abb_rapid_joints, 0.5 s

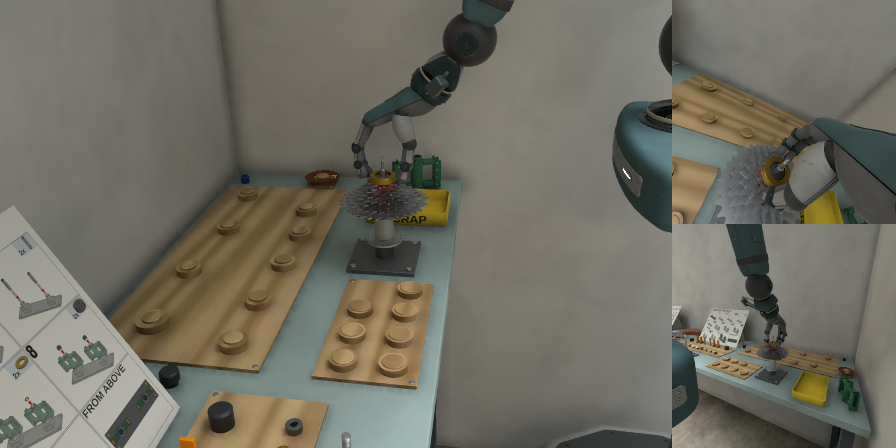R joints 4 16 141 -16 19, 490 -2 150, 7 19 -98, 95 -32 0, 47, tips 14 15 124, 24 78 126, 6 78 126. Torso joints 630. Base. Camera 329 951 533, 22 -87 -44, -97 -22 -5
MoveAbsJ [3.6,16.4,140.6,-15.6,18.9], vmax, fine, tool0;
g_MoveTo 47.4;
Set_thumb [14.1,15.5,124.5];
Set_index [23.9,78.0,125.5];
Set_middle [6.1,77.8,125.6];
Set_torso [629.6];
Set_base [0.0,0.0,0.0];

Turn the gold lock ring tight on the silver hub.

MoveAbsJ [1.2,16.3,138.4,-12.4,-9.1], vmax, fine, tool0;
g_MoveTo 46.6;
Set_thumb [14.9,16.0,124.2];
Set_index [24.3,77.6,125.6];
Set_middle [6.1,77.5,125.7];
Set_base [-0.1,0.0,0.0];
